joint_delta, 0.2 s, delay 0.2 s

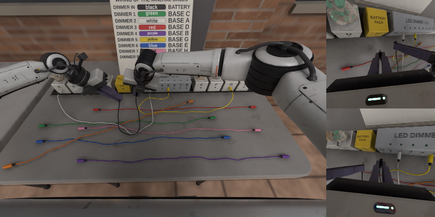R joints 88 -1 -103 68 -103 52 78, 577 129 64, 36 32 -88, 3 -94 -33, 11. L joints 75 55 -85 90 -82 57 34, 550 213 62, 23 -46 -86, 2 -88 47, 11. Torso joints 289. Base. Head 0 53. Camera 144 0 510, 61 0 -79, 0 -100 0

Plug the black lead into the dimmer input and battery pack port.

R498498500492502500495489 L499490502480506503488489 B500500500 E501500
